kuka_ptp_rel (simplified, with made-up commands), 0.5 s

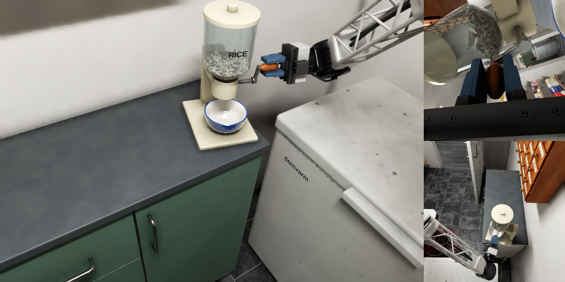R joints 29 19 14 103 80 99 148, 772 -209 192, 27 96 0, -25 7 -97, 23. Camera 223 340 649, 58 -42 -70, -53 -84 6

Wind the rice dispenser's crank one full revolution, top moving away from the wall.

PTP_REL {A1 0.48, A2 -2.77, A3 4.21, A4 1.27, A5 -0.66, A6 -0.20, A7 -40.39}
GRIP(21.1)
